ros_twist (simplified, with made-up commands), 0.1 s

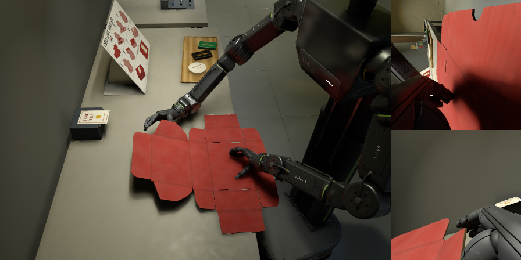R 573 -249 75, 54 80 -26, 82 -43 37, 81, tips 11 -11 103, 18 89 104, 3 90 105, -11 90 102, -24 88 86. L 348 -30 11, 67 -28 -69, 34 94 -5, 81, tips 9 14 102, 14 -89 104, 3 -89 106, -11 -90 102, -24 -88 86. Base. Camera 785 618 991, -27 -64 -72, -93 38 1

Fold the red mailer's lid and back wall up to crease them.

right_twist: {linear: {x: -0.027, y: 0.033, z: 0.079}, angular: {x: -0.05, y: 0.16, z: 0.40}}
right_gripper: {position: 0.081}
right_thumb: {thumb_x: 0.000, thumb_y: 0.000, thumb_z: 0.000}
right_index: {index_x: 0.000, index_y: 0.000, index_z: 0.000}
right_middle: {middle_x: 0.000, middle_y: 0.000, middle_z: 0.000}
right_ring: {ring_x: 0.000, ring_y: 0.000, ring_z: 0.000}
right_little: {little_x: 0.000, little_y: 0.000, little_z: 0.000}
left_twist: {linear: {x: 0.000, y: 0.000, z: 0.000}, angular: {x: 0.00, y: 0.00, z: 0.00}}
left_gripper: {position: 0.076}
left_thumb: {thumb_x: 0.015, thumb_y: -0.009, thumb_z: -0.001}
left_index: {index_x: 0.000, index_y: 0.000, index_z: 0.000}
left_middle: {middle_x: 0.000, middle_y: 0.000, middle_z: 0.000}
left_ring: {ring_x: 0.000, ring_y: 0.000, ring_z: 0.000}
left_little: {little_x: 0.000, little_y: 0.000, little_z: 0.000}
cmd_vel: {linear: {x: 0.000, y: 0.000}, angular: {z: 0.00}}
